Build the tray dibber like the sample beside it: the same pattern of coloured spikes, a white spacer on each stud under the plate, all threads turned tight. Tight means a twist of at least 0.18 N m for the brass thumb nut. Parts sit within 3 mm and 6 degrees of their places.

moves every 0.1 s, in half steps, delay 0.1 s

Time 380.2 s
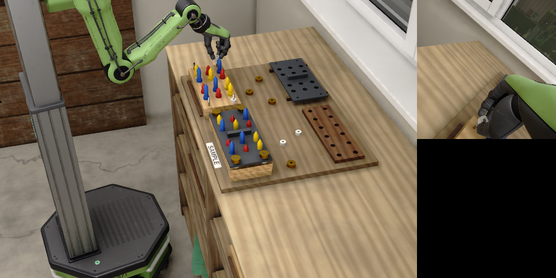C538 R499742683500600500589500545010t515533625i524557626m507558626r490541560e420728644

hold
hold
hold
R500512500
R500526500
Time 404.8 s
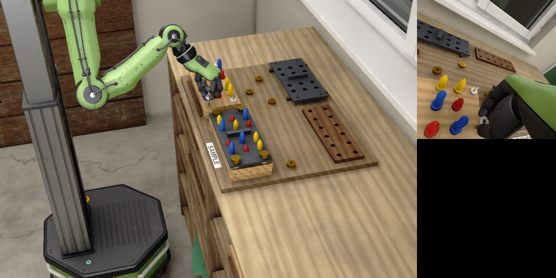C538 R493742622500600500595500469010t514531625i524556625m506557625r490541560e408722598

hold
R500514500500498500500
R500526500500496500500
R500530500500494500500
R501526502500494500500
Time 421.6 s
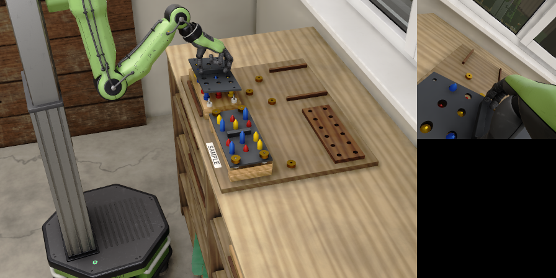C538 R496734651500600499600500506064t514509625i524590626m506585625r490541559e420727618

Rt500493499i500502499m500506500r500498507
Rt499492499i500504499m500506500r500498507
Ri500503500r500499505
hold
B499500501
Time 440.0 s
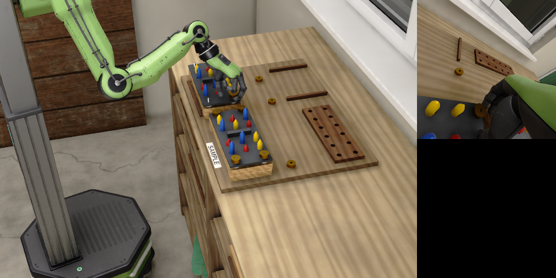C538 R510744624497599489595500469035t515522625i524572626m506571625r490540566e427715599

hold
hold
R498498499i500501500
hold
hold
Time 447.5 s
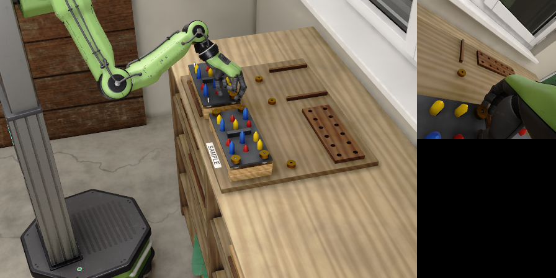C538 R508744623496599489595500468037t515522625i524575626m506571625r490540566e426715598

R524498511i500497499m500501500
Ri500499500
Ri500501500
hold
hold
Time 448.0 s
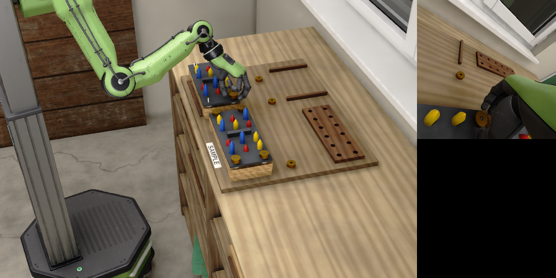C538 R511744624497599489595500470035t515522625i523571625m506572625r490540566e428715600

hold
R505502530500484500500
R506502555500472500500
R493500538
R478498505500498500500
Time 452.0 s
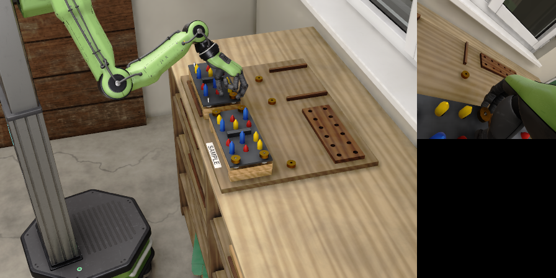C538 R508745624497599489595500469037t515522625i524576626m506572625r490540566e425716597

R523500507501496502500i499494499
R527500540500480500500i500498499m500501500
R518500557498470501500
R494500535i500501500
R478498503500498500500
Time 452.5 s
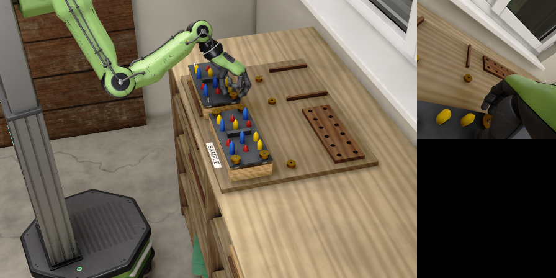C538 R512745631498599488599500483035t515522625i523571625m506572625r490540566e427717604

R478500477502510499500
R487500464500518500500
R487502458500522500500m499495499
R486500460500522500500m499494499
R502500479499510502500m500497500
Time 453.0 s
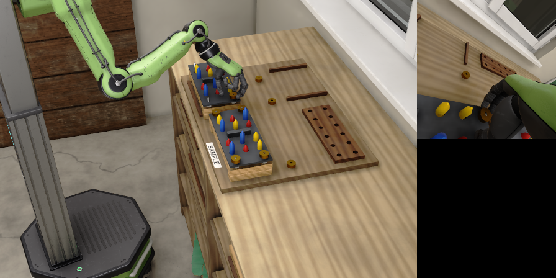C538 R508745624497599489595500469037t515522625i524576626m506572625r490540566e425716597

R523500507500496500500i499494500m501500500
R528500542500480500500i500498500m500501500
R518500557500472500500m500501500
R494500535500482500500
R477500501500498500500
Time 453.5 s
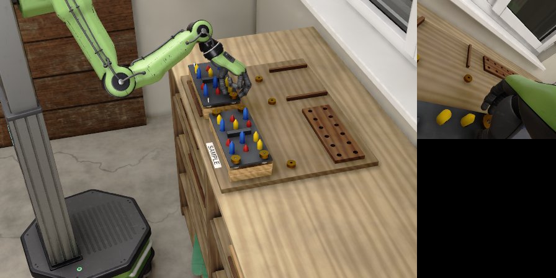C538 R512745631498599488598500482035t515522625i523571625m506572625r490540566e427717604

R478500475500510500500
R487500464500518500500
R487502458500522500500
R486500462500520500500m499494499
R502500480
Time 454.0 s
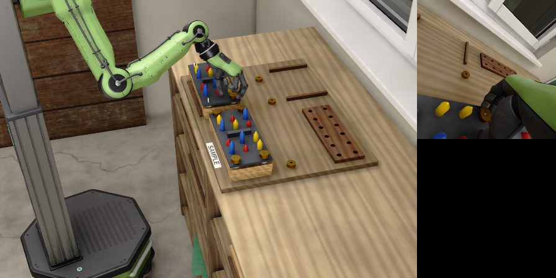C538 R508745625497599489596500471038t515522625i525576626m506573625r490540566e425716597

R523498507500496500500i499495500m500499500
R527500540500480500500i499496500m500501500
R517500555498470501500i500499500
R494500535i500501500
R478498503500498500500
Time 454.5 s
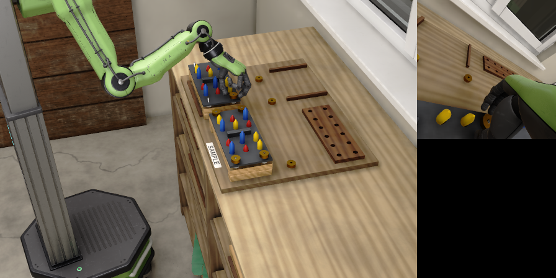C538 R512745631498599488598500482035t515522625i523570626m506572625r490540566e427717604

R478500477502512499500
R487500464500518500500m500499500
R487502458498522501500m499494499
R486500462500520500500m500494499
R502500480500510500500i499495499m500498499
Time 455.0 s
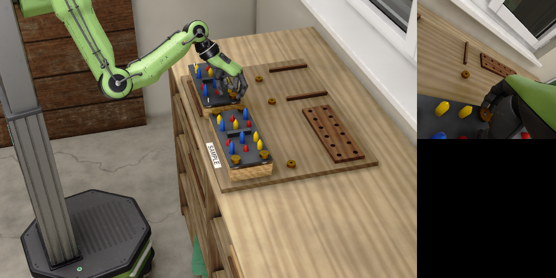C538 R508745624497599489595500469037t515522625i524576626m506571625r490540566e425716597

R524498503500498500500i499494499
R524500511m500501500
Ri500499500
Ri500501501
Ri500502500
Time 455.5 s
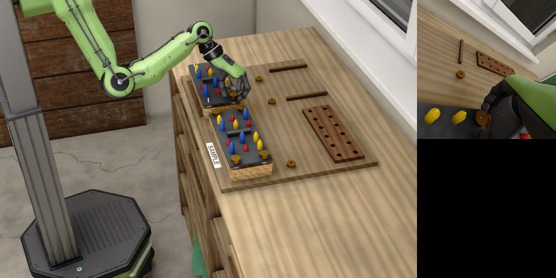C538 R511745624496599489595500470035t515522625i523571625m506571625r490540566e428716600

hold
hold
R502500506496490501500
R503500510492480502500
R502500514492478502500
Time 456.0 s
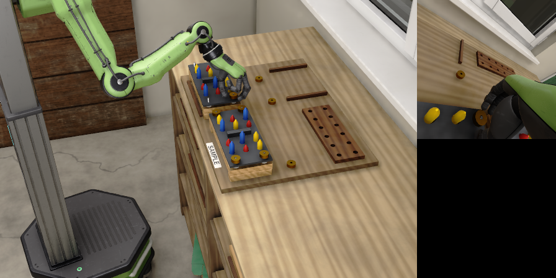C538 R511745625497599487597500475035t515522625i523572625m506571625r490540566e428716600

R502500512490478503500
R501502510488474502500
R500502506485472500500
R497500503490482501500
hold
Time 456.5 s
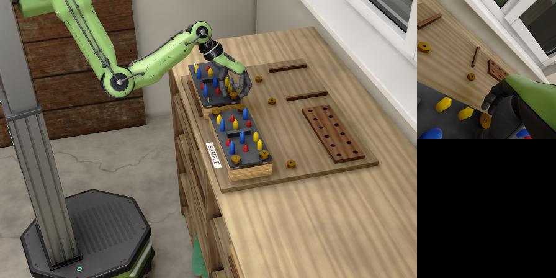C538 R512745627499597475600500498035t515522625i523572625m506571625r490540566e427717601

hold
R501500502
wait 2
R500500500t500506499i500496500m500496500
hold
Rt500505500i500496500m500496500
Rt500503500i500496500m500496500
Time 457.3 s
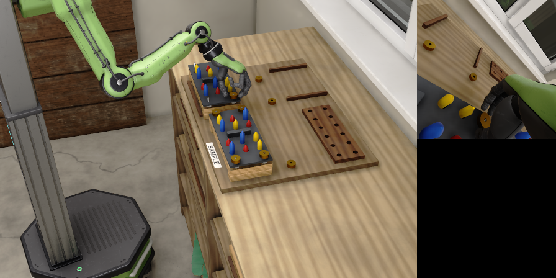C538 R512745627499597475600500498026t515527624i523568625m506568625r490540566e427717601

Rt500503500i500496500m500496500
Rt500504500i500496500m500496500
Rt500499500i500496500m500495500
Ri500496500m500495500
Rt500506498i500498499m500498499
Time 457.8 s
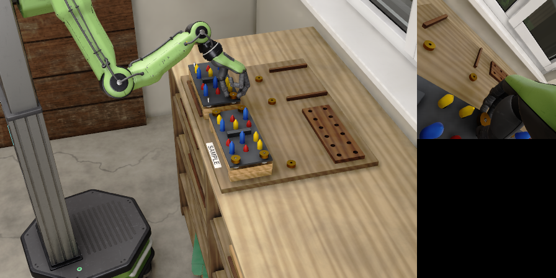C538 R512745627499597475600500498022t515527624i523564626m506563626r490540566e427717601

Rt501518495i499494498m500495497r500500498
Rt502527491i499490496m499491495r500500497
Rt502528490i498488496m499489495
R502500499504506499500t502527490i498487496m499487494r500500497
R502500499510518499500r500500497
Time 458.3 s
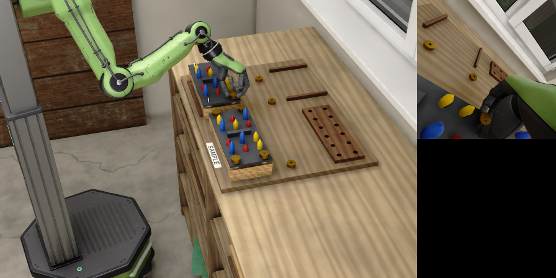C538 R512745627499597476600500497017t516531624i523563625m506563625r490540563e427717601

R501498498514526498500t501523492i499489497m500488495
R501500496516530497500t502520493i499491497m500490496r500501497
R501500496516530497500t503518494i499493497
R501500496516530497500t504521493i499492497m500489496r500501497
R500500494515530495500t505524491i498491497m500487495
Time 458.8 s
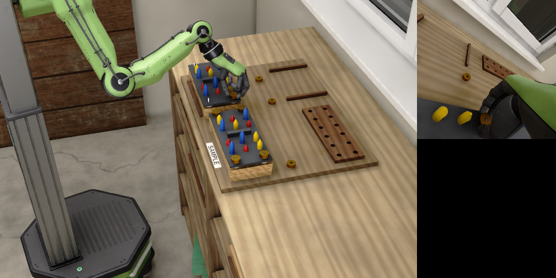C538 R512745627497600491595500470017t513530624i523561624m506563625r490541558e428716601

R498500494515528493500t505527490i498490497m499486494r500501498
R498500494517528493500t506527490
R498500494517528493500r500501499
R496500495518528490500r500501499
R496500495517528488500
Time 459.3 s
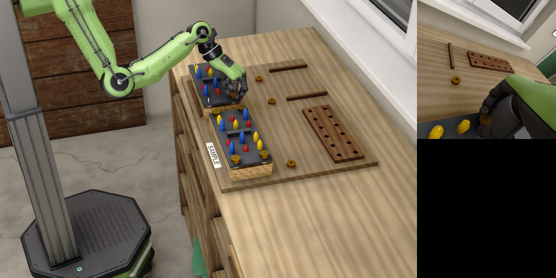C538 R512745627504600506585500447016t514531624i523561625m506563625r490543556e427716599

R496500495519526486500
R496502495519524486500
R496502495515518489500
hold
hold
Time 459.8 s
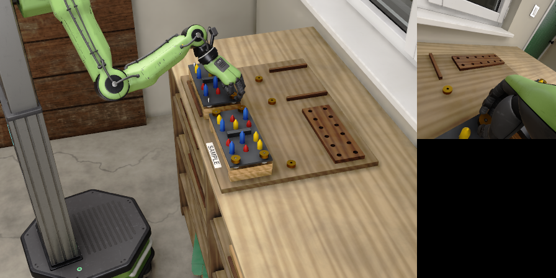C538 R512745626516597518574500433016t513531624i523560625m506563624r490543556e423716596

hold
Rt504514496i499495498m500493498
Rt500499500i500501500m500499500
Rt500498500i500502500m500501500
Rt500498500i500503500m500503500
Rt500497500i500503500m500504500
R498500501t500493500i500508500m500508500r500499502
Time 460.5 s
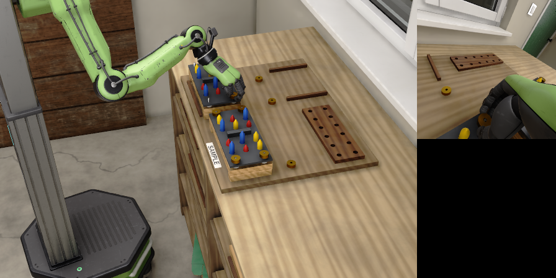C538 R512745626516597518574500433022t514527624i523563625m506565625r490543556e423716596

Rt501493500i500508500m500505500r500498506
Rt501496500r500498508
Rt501499500m500501500r500498506
Rr500499505
R500486500500502500500
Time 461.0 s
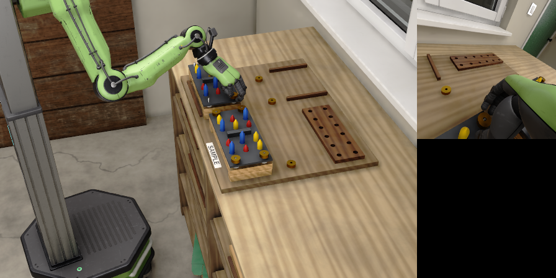C538 R512745626516597518574500433036t514521624i523572625m506572625r490540564e423716596

R500464500500508500500
R506450513500504500500
R516450533500492500500
R525468549499480502500
R529492554497472503500
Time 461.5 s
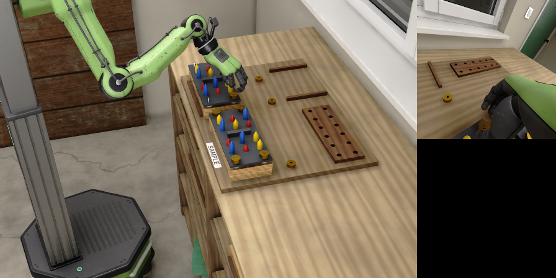C538 R514735630516597518575500434036t514521624i523572625m506572625r490540566e430715601

R529510554495466504500
R527514552493466504500
R525514553491466505500
R524514551491466505500
R524514551490466503500
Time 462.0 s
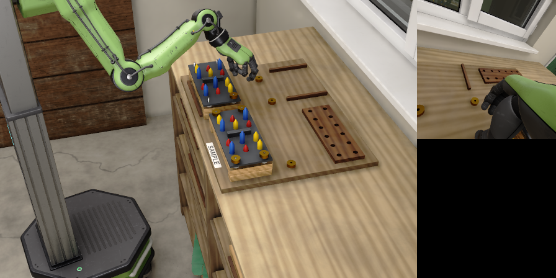C538 R522738646505599514593500462036t514521624i523572625m506572625r490540566e434716615

R525512549490466503500
R524512549490468501500
R524514551490466501500
R525514553490466501500
R528514556490466501500
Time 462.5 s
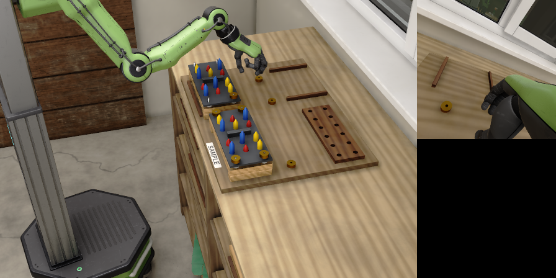C538 R528742659500600505600500493036t514521624i523572625m506572625r490540566e440715627

R530520562492468500500
R531526568496470499500
R526534557498476499500
R516540533499486498500
R506536513
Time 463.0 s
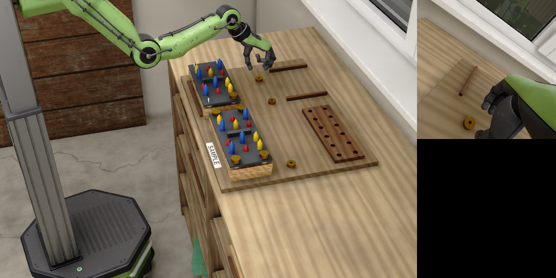C538 R535750673500600500599500517036t514521624i523572625m506572625r490540566e445710639

R501518502
R498504501500500500500
hold
hold
hold
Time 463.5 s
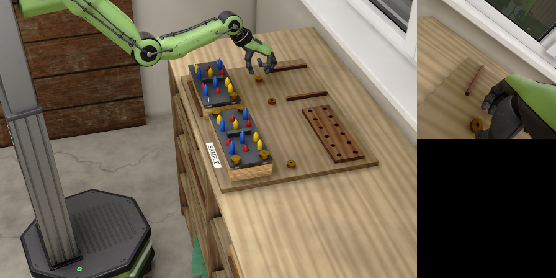C538 R535752674500600500598500517036t514521624i523572625m506572625r490540566e444711639

R500508500
R500516500
R500524500500498500500
R500528500
R500526500
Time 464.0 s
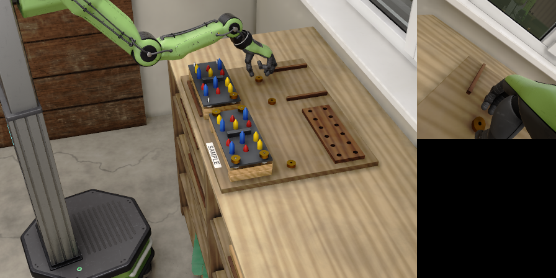C538 R535756674500600500598500518036t514521624i523572625m506572625r490540566e444711639

R500520500
R500510500
hold
hold
Rt501505500i500496500m500496500
hold
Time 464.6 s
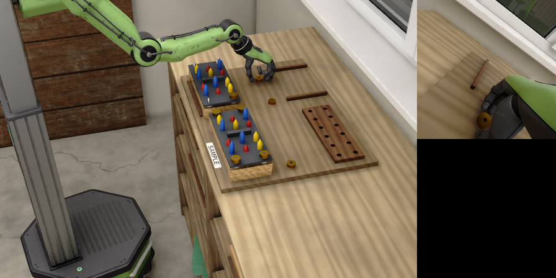C538 R535759674500600500598500518034t515522624i523571625m506571625r490540566e444711639

Rm500496500
Rt500504500i500496500m500496500
R500500500t500504500m500496500
Ri500496500m500496500
Rt500504500i500496500m500496500
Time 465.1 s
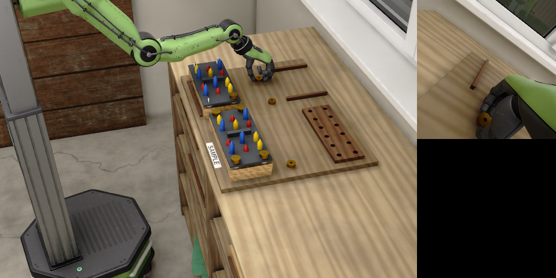C538 R535759674500600500598500518022t515528624i523566625m506565625r490540566e444711639

Rt500499500m500496500
Rt500503499i500501500m501500500
Rt500506498i500500499m500499499r500501498
R500492500m500500499r500500497
R500476500t500505499i500498499m500498499
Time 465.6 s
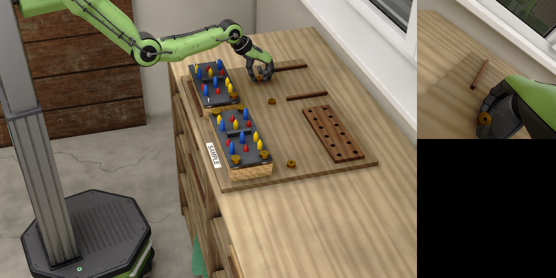C538 R535759673500600500598500518020t515530624i524565625m506564625r490541564e444711639

R489458504t500503500i500497500r500500497
R469446508500498500500
R446446515500494500500r500501498
R424452519500488500500
R411458523500484500500t501505499
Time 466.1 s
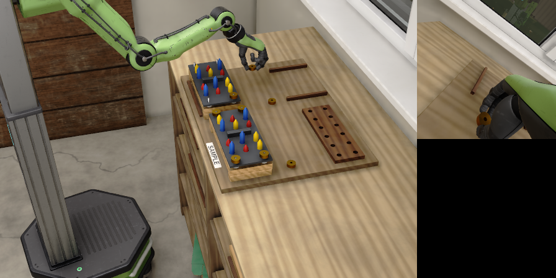C538 R522745677500600500597500524020t515529624i524564625m506564625r490541561e437716638

R405460525500482500500t501506498m500497499r500500499
R407462524501482502500
R413464523501482502500
R431480521501484502500t501505499i499497499r500501499
R456508514499488502500
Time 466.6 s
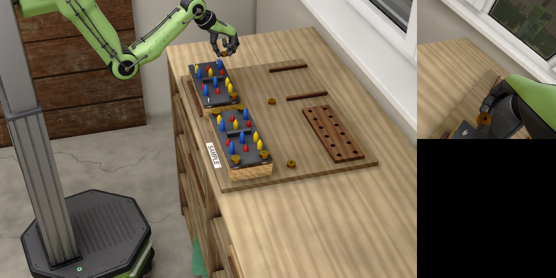C538 R502737681501600500593499537019t515530624i524564625m506564625r490541560e423723640

R478520509
R493514504500498500500
hold
R500500500500500500500
hold
R498502501
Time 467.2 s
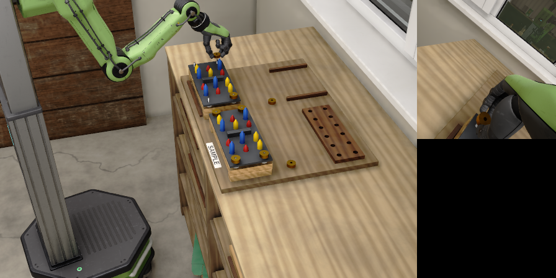C538 R499740682500600500592500540019t516529624i524564625m506563625r490542559e420724640

R500506500
R499510498
R499512498
R500510500
hold
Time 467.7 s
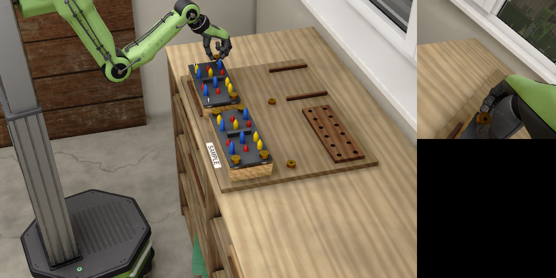C538 R499742682500600500592500540019t516530624i524564625m506563625r490542559e419724640

hold
hold
R500506500
R500512500
R500510500
R500504500
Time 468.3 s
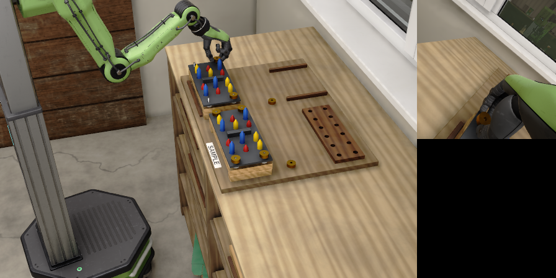C538 R499744682500600500592500540019t516530624i524564625m506564625r490542559e418724640

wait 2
Rt500503500i500499500m500499500
Rt501500500i500499500m500499500
Rt500498500i500502500m500502500
Rt500497500i500503500m500503500
Rt500496500i500504500m500504500
Rt500495500i500505500m500506500r500499502
Rt500495500i500504500m500505500r500499504
Ri500503500r500499505
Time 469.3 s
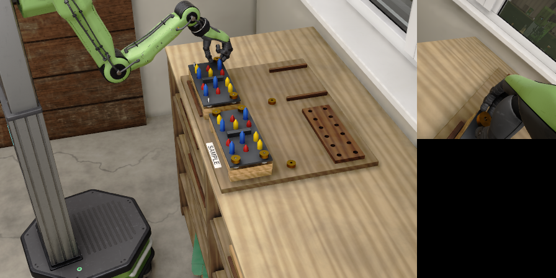C538 R499744682500600500592500540032t516523624i524570625m506570625r490541561e418724639

Rr500499504
Rr500499503
R501500498500502500500
R505500490500504500500t499500500
R507500489500504500500
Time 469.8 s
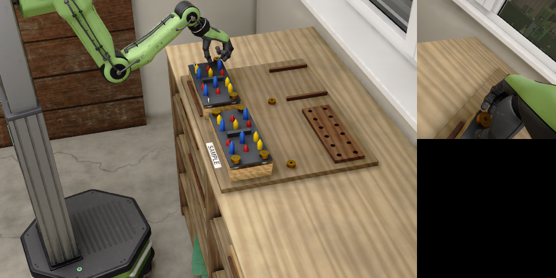C538 R500744682500600500592500539035t516522624i524572625m506571625r490540565e419724639

hold
hold
hold
R485500526500490500500
R472500544500480500500
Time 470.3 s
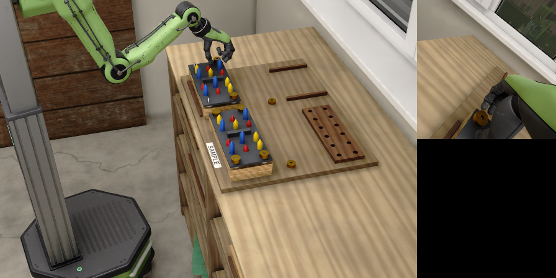C538 R499744682500600500591500541035t515522624i524572625m506571625r490540566e418724640

R470500526
R481498491500500500500
R497498471500510500500
R512500463500514500500
R514502458500516500500
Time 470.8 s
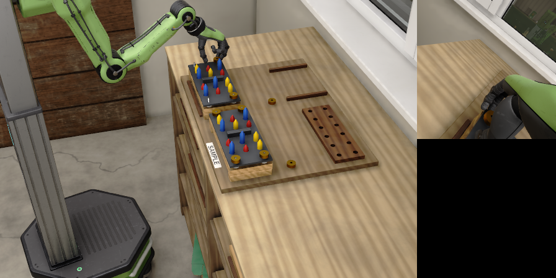C538 R497744681500600500592500540037t515522624i524573626m507575626r490540566e416725639

R514502462500516500500m499495499
R515500489501506502500
R515500522498494501500i499495500m499500500
R498500549500482500500i499497500m500501500
R479500555500478500500i500499500
